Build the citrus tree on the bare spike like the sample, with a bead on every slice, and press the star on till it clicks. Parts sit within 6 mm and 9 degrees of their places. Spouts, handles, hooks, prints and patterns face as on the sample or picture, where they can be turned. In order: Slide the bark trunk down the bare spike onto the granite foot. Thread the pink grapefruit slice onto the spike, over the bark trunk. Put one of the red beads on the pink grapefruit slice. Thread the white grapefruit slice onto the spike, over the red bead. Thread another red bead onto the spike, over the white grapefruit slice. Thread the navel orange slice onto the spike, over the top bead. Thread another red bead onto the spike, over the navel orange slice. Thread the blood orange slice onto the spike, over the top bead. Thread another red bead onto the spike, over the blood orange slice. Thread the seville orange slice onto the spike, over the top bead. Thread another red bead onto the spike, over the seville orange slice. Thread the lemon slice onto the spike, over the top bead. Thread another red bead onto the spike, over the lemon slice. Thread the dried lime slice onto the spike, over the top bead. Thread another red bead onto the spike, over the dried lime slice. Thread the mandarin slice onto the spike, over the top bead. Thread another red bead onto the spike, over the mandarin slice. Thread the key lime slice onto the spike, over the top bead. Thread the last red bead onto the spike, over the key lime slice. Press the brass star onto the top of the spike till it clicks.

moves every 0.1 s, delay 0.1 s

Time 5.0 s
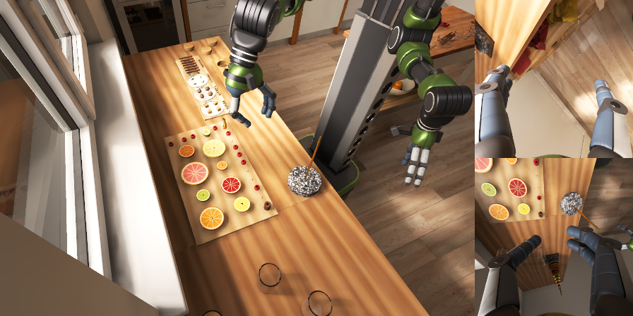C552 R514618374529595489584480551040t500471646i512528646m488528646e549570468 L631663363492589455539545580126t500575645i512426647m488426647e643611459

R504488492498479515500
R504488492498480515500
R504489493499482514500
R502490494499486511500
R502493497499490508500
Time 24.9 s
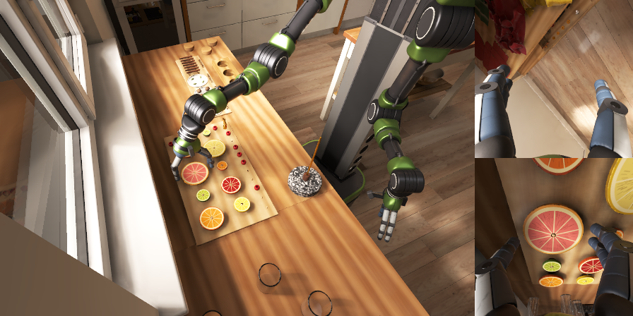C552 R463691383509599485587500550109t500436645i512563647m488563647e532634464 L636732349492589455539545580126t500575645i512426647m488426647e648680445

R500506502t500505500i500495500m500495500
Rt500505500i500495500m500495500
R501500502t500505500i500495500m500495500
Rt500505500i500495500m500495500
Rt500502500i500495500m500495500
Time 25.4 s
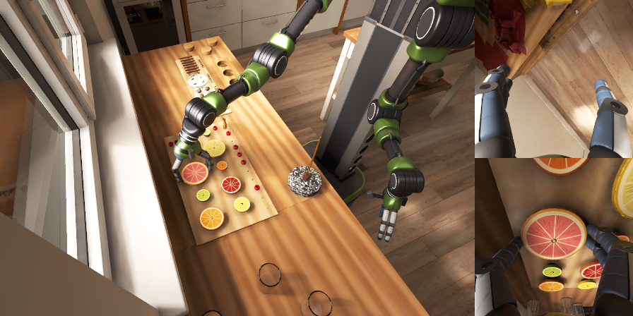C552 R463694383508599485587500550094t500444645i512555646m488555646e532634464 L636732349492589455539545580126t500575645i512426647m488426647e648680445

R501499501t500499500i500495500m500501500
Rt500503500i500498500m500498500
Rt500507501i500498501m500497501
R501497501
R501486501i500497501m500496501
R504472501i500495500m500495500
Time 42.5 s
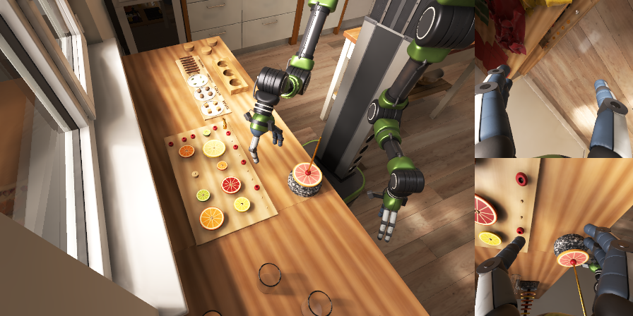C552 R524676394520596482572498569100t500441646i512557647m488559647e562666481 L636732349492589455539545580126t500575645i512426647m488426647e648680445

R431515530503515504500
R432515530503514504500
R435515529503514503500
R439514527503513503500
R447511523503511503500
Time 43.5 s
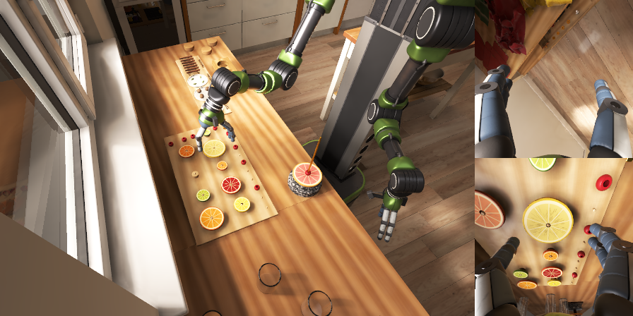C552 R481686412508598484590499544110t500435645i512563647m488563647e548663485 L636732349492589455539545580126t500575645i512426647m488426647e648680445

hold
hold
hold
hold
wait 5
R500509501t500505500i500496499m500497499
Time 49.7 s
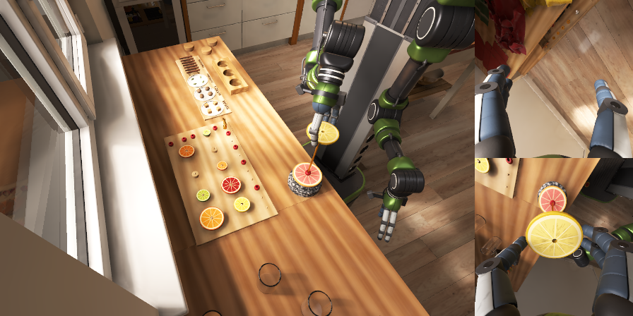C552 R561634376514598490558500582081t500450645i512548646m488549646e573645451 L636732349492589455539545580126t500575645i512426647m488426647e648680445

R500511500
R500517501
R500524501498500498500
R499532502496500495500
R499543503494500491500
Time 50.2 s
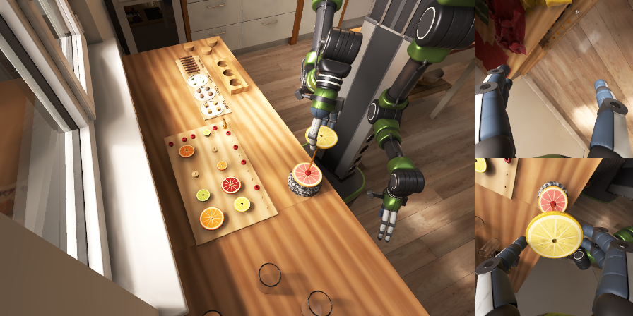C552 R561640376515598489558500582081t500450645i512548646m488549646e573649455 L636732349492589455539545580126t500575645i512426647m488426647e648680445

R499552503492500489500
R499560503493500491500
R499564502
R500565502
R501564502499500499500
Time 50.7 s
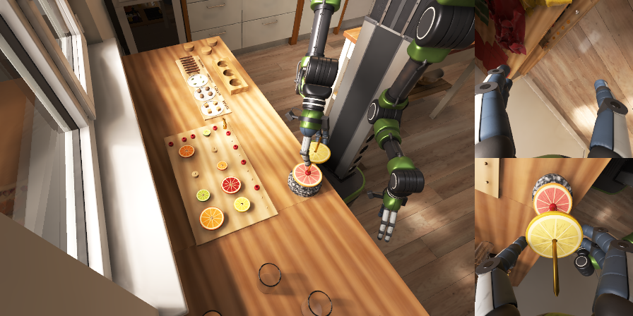C552 R561658376525595482557500582081t500450645i512548646m488549646e573659466 L636732349492589455539545580126t500575645i512426647m488426647e648680445

R501556502
R500545502
R500528501
hold
hold
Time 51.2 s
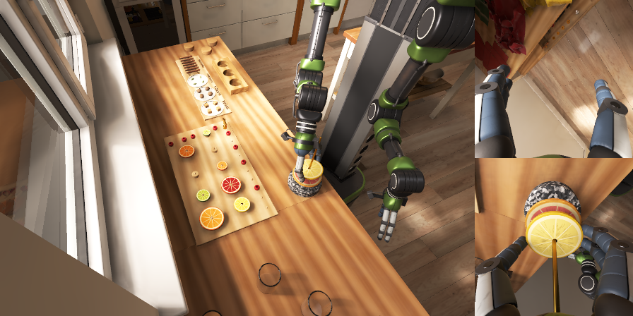C552 R561679376526595482557500582081t500450645i512548646m488549646e575666475 L636732349492589455539545580126t500575645i512426647m488426647e648680445

hold
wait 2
R500498502t500502500i500498500m500498500
R499496502t500501500i500500501m500500501
R496489504t500498500i500502500m500502500
R493482506t500497500i500503500m500503500
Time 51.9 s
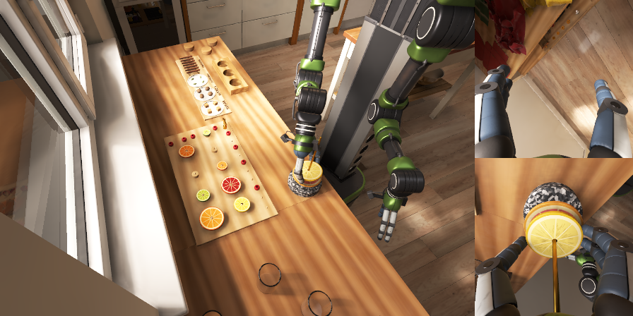C552 R561680376526595482557500582082t500450645i512549646m488549646e575666475 L636732349492589455539545580126t500575645i512426647m488426647e648680445

R493483507t500496500i500504500m500504500
Rt500492500i500508500m500507500
hold
hold
Rt500499500
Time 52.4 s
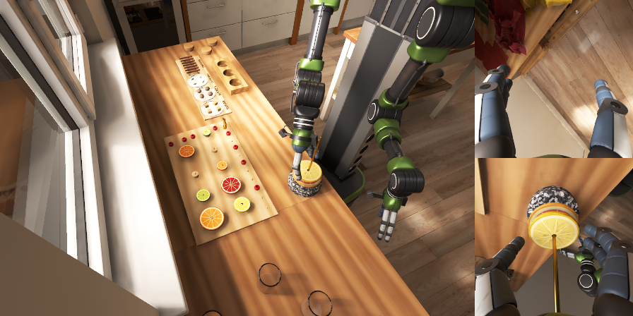C552 R559675377526595482557500582096t500443645i512556647m488556647e574666475 L636732349492589455539545580126t500575645i512426647m488426647e648680445

hold
R499499501t500505500i500495500m500496500
R489499501t500513500i500488500m500488500
R477499501t500513500i500488500
R460499501501501501500t500513500i500488500m500488500
R448500500502502502500t500512500i500488500m500488500
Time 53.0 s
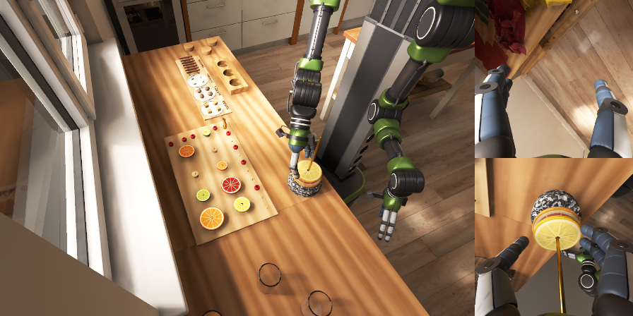C552 R553675377526595482558500582074t500454645i512546646m488546647e571665474 L636732349492589455539545580126t500575645i512426647m488426647e648680445

R444502496505506505500t500512500i500488500m500488500
R446504492508509509500t500512500i500488500m500488500
R454506487511512512500t500511500i500488500m500488500
R460508485512513513500t500502500i500498500m500498500
R464513485512512512500t500505499i500496499m500496499
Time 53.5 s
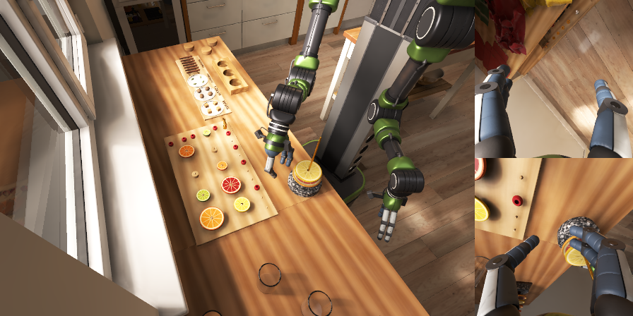C552 R535677374517598488565498576044t500470645i512531647m488531647e565659469 L636732349492589455539545580126t500575645i512426647m488426647e648680445

R464517486510511511500t500501500i500499500m500499500
R467520489507508508500t500504500i500496500m500496500
R471521492i500498500
R477519496502502503500m500498500
R484515498t500504499i500497499m500497499
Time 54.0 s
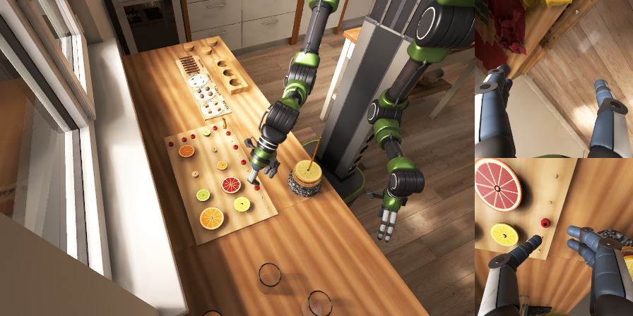C552 R521685369504600499574498567038t500473645i512528646m488528647e562651460 L636732349492589455539545580126t500575645i512426647m488426647e648680445

R490509500t500501500i500499500m500499500
Rt500504499i500497500m500497499
Rt500498501i500499501m500500501
hold
hold
hold
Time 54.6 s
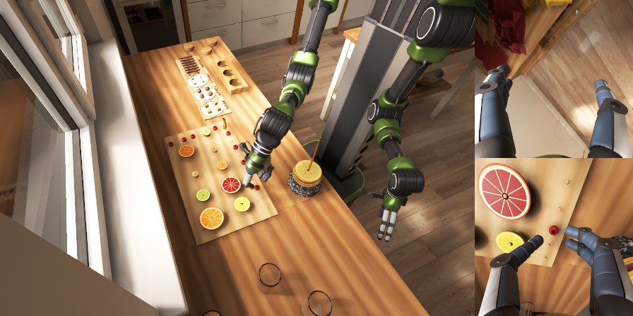C552 R518687369504600499574498567035t500474645i512526647m488526647e561650460 L636732349492589455539545580126t500575645i512426647m488426647e648680445

hold
R501509501t500505500i500495500m500494500
R501519500
R501523500t500506500i500495500m500494500
R501520501t500506500i500495500m500494500
R500512501t500505500i500495500m500494500
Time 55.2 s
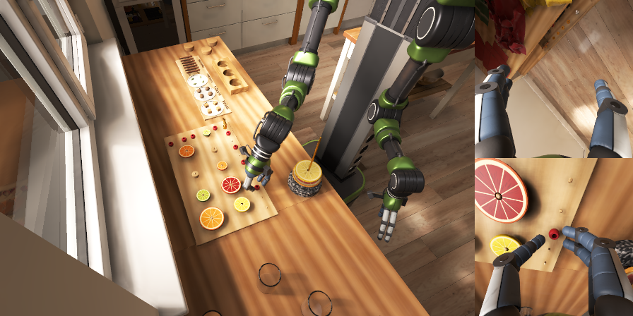C552 R518692369504600499574498567026t500478646i512521647m488521647e561650460 L636732349492589455539545580126t500575645i512426647m488426647e648680445

Rt500506500i500495500m500494500
Rt500506500i500495500m500494500
Rt500506500i500495500m500494500
Rt500506500i500495500m500494500
R501500502t500501500i500494500m500498500
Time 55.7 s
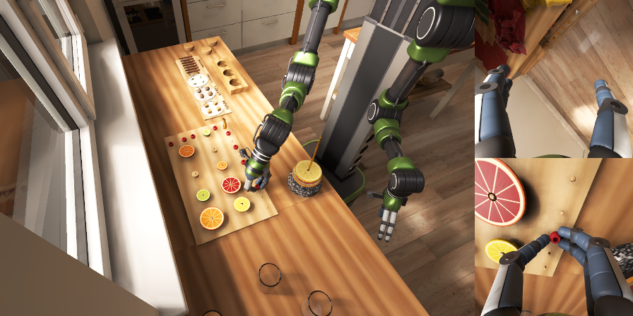C552 R518695369504600499574498567011t500486646i512514647m488513647e561651461 L636732349492589455539545580126t500575645i512426647m488426647e648680445

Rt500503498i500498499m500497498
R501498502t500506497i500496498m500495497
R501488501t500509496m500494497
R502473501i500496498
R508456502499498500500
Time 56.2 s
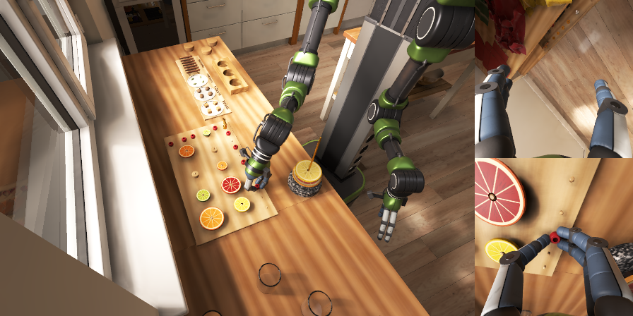C552 R518693369504600499574498567008t500487645i512513647m488512647e561651461 L636732349492589455539545580126t500575645i512426647m488426647e648680445

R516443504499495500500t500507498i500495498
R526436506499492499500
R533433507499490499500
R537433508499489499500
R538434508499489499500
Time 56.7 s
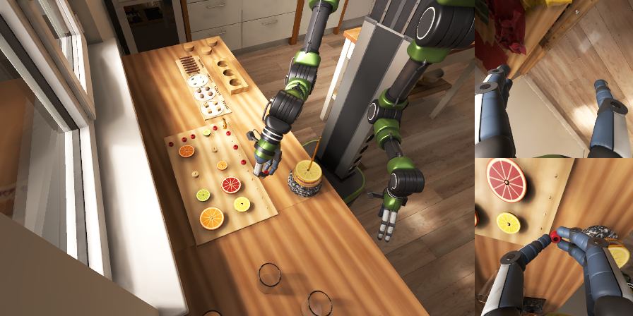C552 R526672370504600498568499573008t500488645i512513647m488512647e563650459 L636732349492589455539545580126t500575645i512426647m488426647e648680445

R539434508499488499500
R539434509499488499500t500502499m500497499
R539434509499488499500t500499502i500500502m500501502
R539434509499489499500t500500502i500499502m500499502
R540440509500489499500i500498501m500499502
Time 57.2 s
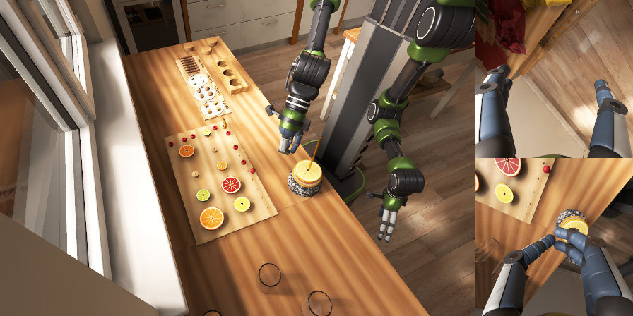C552 R542644373505600497555500583000t500493645i512509646m488507646e567644453 L636732349492589455539545580126t500575645i512426647m488426647e648680445

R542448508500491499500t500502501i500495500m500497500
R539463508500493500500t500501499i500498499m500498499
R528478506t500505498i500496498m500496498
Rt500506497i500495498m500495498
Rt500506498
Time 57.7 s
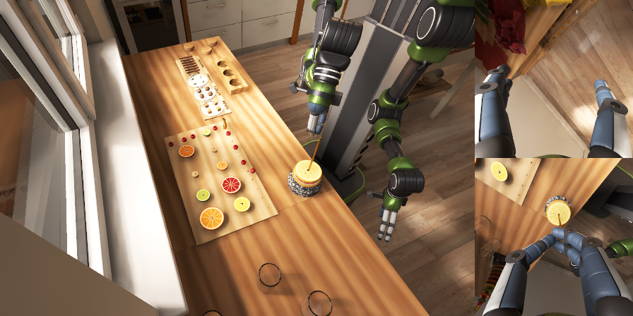C552 R555631375506600497548500588000t500495645i512505646m488505646e571640448 L636732349492589455539545580126t500575645i512426647m488426647e648680445

Rt500502500i500499500m500498500
hold
R497504502500501501500t500500499i500501500m500500499
R491513504501502502500t500493500i500507500m500507500
R482526507503504503500t500483501i500515501m500516501
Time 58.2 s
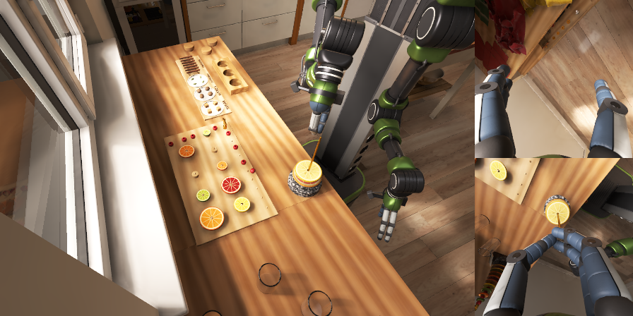C552 R555631375505600497548500588000t500495645i512506646m488505646e572640448 L636732349492589455539545580126t500575645i512426647m488426647e648680445

R473540510504506505500t500480501i500518501m500518501
R465550511505508506500
R461557512506509507500
R460559513506509507500
R460560513506509507500
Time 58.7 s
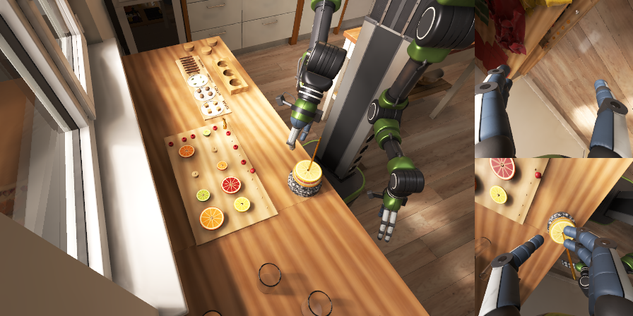C552 R543647378499600503555498583031t500475646i512524647m488523647e570647454 L636732349492589455539545580126t500575645i512426647m488426647e648680445

R459561514506509508500
R459561513506509508500
R460559513506509508500
R462556512505508507500
R466550511505508506500
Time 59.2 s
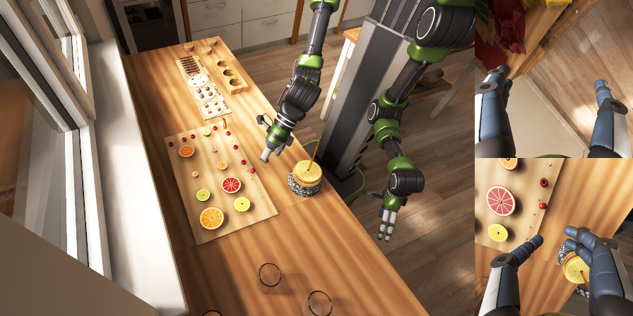C552 R527671383490599512565497576032t500475646i512524647m488524647e568654462 L636732349492589455539545580126t500575645i512426647m488426647e648680445

R471543510504507506500
R477534508503505505500
R483526507502504504500
R488517505
hold
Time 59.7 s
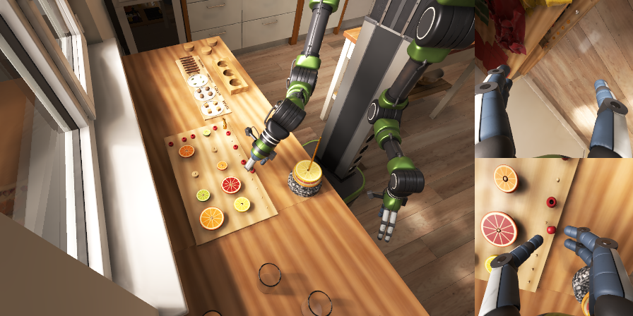C552 R517686386485597518571498570032t500475646i512524647m488524647e566657466 L636732349492589455539545580126t500575645i512426647m488426647e648680445

R497504502
hold
hold
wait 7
R501505501500497500500
R501511501500494500500
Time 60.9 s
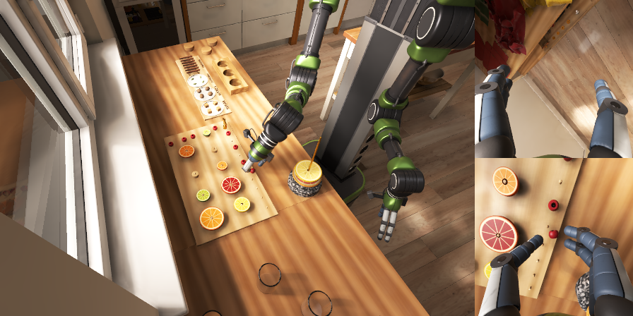C552 R516688386485597518572498570032t500475646i512524647m488524647e566658466 L636732349492589455539545580126t500575645i512426647m488426647e648680445

R501518502
R500520502500496500500
R500515502
hold
R501503501
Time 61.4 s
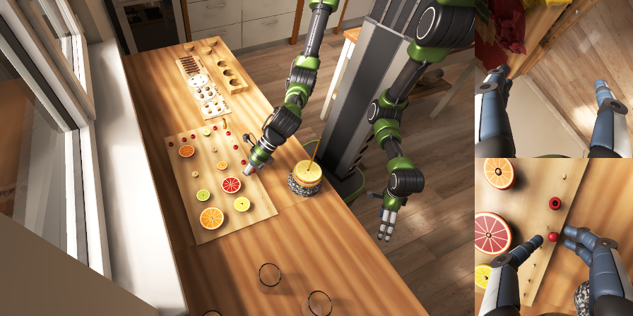C552 R516693386484597518568498574032t500475646i512524647m488524647e566659468 L636732349492589455539545580126t500575645i512426647m488426647e648680445

hold
hold
hold
Rt500504500i500495500m500495500
Rt500505500i500494500m500494500
Rt500505500
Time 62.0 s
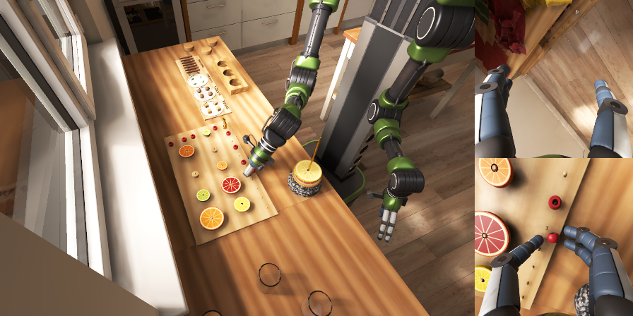C552 R516694386484597518568498574029t500476646i512523647m488522647e566659468 L636732349492589455539545580126t500575645i512426647m488426647e648680445

Rt500505500i500494500m500494500
Rt500505500i500494500m500494500
Rt500505500i500494500m500494500
Rt500505500i500494500m500494500
Rt500501500i500497500m500494500
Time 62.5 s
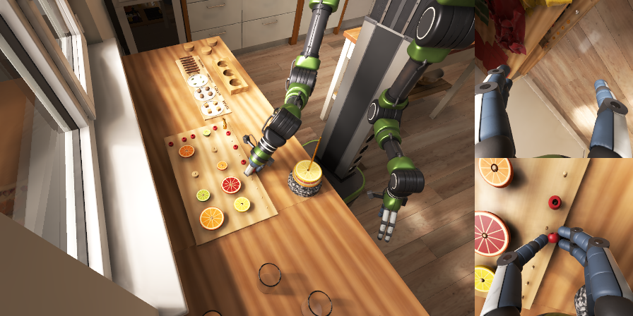C552 R516694386484597518568498574014t500483646i512515647m488514647e566659468 L636732349492589455539545580126t500575645i512426647m488426647e648680445

Rt500503499i500497499m500497499
Rt500506497i500495497m500496497
R500498501
R500490502t500506498i500495498m500498499
R500481502499500499500t500503500m500499500
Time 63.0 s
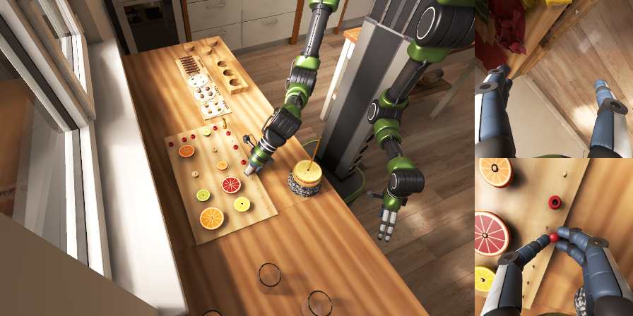C552 R516694386484597518568498574007t500486644i512513646m488509645e566659468 L636732349492589455539545580126t500575645i512426647m488426647e648680445

R501478504495501496500t500501500
R503480506490503492500i500499500
R505486509486504489500t500501500i500499500
R505491510483505486500t500502501i500498501m500498501
R506495510481505485500i500497501
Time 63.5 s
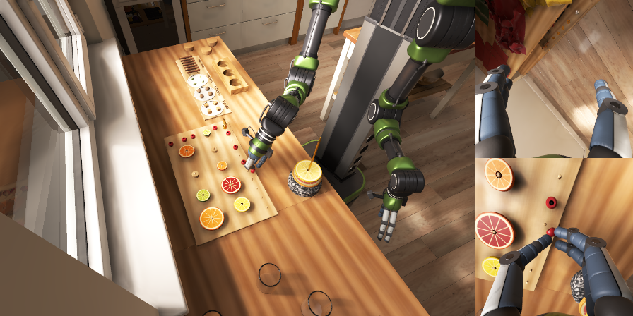C552 R517687387492599508569500572003t500489644i512509646m488508645e565661470 L636732349492589455539545580126t500575645i512426647m488426647e648680445

R507499510481505484500t500502501i500497501m500497501
R507500510481505484500t500503500i500496500m500497500
R506500509483504486500t500504500m500497500
R504500507488503490500t500501500i500499500m500499500
Rt500503499i500497499m500497499
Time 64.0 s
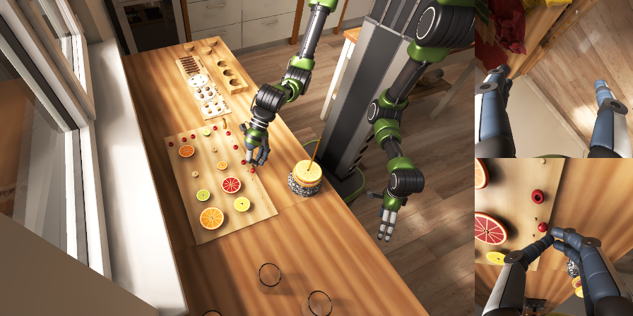C552 R520687390511598484574502567000t500493645i512505646m488505646e564667480 L636732349492589455539545580126t500575645i512426647m488426647e648680445

Rt500505498i500495498m500495498
hold
hold
Rt500501499i500499499m500499499
Rt500495500i500505500m500505500
Rt500485501i500516501m500516501
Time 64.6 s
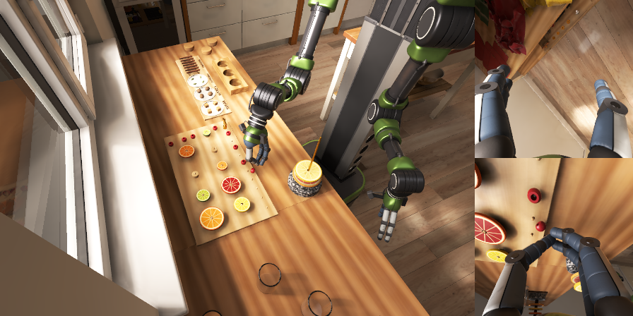C552 R520687390514597480575503566000t500494644i512503646m488503646e564668483 L636732349492589455539545580126t500575645i512426647m488426647e648680445

Rt500480501i500521501m500521501
Rt500483501i500519501m500519501
hold
hold
hold
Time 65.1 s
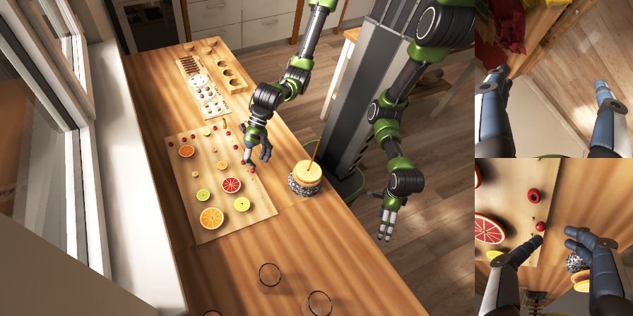C552 R520687390514597480575502566036t500473646i512526647m488526647e564668483 L636732349492589455539545580126t500575645i512426647m488426647e648680445

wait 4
R500498502496501497500
R500496502492502494500
R499495503487503490500
R499493503484504487500
R499493504482505485500
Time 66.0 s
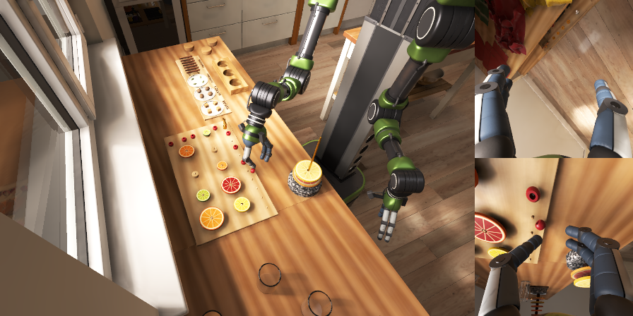C552 R520686390520594472576503565036t500473646i512526647m488526647e563669486 L636732349492589455539545580126t500575645i512426647m488426647e648680445

R499492503480506484500
R500492503479506483500
R501493504481506484500
R504494505489506490500
R508497506500506497500
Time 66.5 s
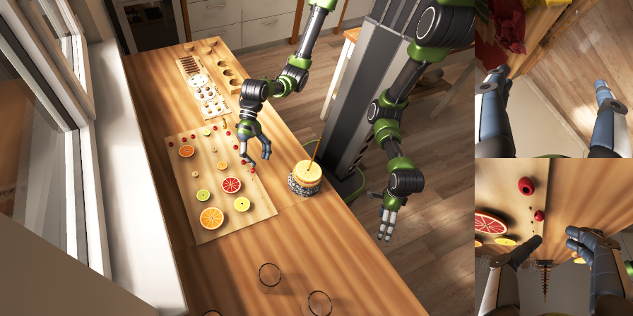C552 R520684391534580450581502559036t500473646i512526647m488526647e563672493 L636732349492589455539545580126t500575645i512426647m488426647e648680445

R510501506510504505500
R511503505517503510500
R511505504520501513500
R511505504522500514500
R510505503523500514500
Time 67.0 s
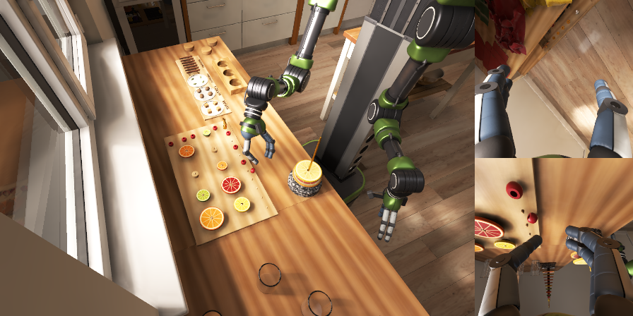C552 R524685393526587459584500554036t500473646i512526647m488526647e566672491 L636732349492589455539545580126t500575645i512426647m488426647e648680445

R510505503523500515500
R510505503523500514500
R510505504521500514500
R509504504518500512500
R507503503514500510500
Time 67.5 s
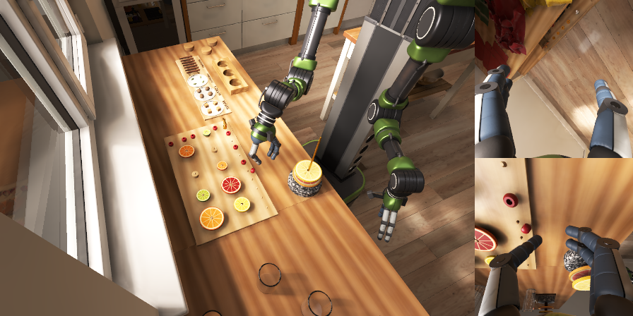C552 R527687394511598484584500554036t500473646i512526647m488526647e568669483 L636732349492589455539545580126t500575645i512426647m488426647e648680445

R505502502509500506500
R502500501505500503500
hold
hold
hold
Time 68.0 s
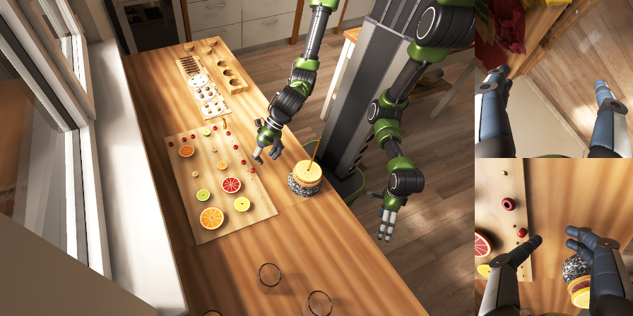C552 R528688395502600497584500554036t500473646i512526647m488526647e570668479 L636732349492589455539545580126t500575645i512426647m488426647e648680445

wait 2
R496499498501497501500t500502499i500498499m500498499
R490499495503493503500t500506499i500495499m500496499
R483499490505488504500t500501500i500499500m500499500
R478499486507484506500t500504499i500497499m500497499
R475498483508482506500t500500501i500499500m500499500
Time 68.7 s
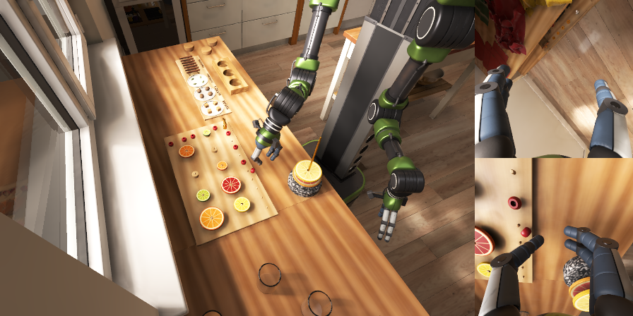C552 R525688393500600501580500560031t500476645i512523646m488524646e568665476 L636732349492589455539545580126t500575645i512426647m488426647e648680445

R475499483508482506500t500502500i500498500m500498500
R478502486507485505500t500505499i500496500m500497500
R484507490505488504500t500499500i500500501m500500501
R490512495503493503500
R495516499t500497501
